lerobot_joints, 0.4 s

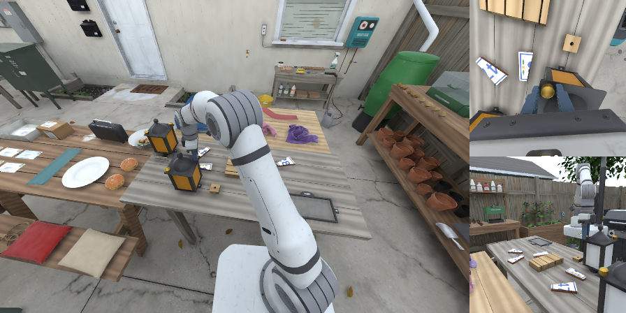R joints -39 39 83 0 58 -63, 538 389 197, 0 0 -100, -98 -21 0, 31. Torso joints 577. Base. Camera 4 156 760, 69 5 -72, 7 -100 0
{"j1.pos": -39.1, "j2.pos": 39.1, "j3.pos": 82.8, "j4.pos": 0.1, "j5.pos": 58.0, "j6.pos": -62.9, "grip.pos": 28, "t1.pos": 577.2, "forward.pos": 0.0, "left.pos": 0.0, "turn_left.pos": 0.0}

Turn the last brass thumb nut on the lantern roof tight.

{"j1.pos": -39.2, "j2.pos": 39.2, "j3.pos": 82.5, "j4.pos": -0.1, "j5.pos": 58.3, "j6.pos": -75.4, "grip.pos": 16, "t1.pos": 577.3, "forward.pos": 0.1, "left.pos": 0.0, "turn_left.pos": 0.0}
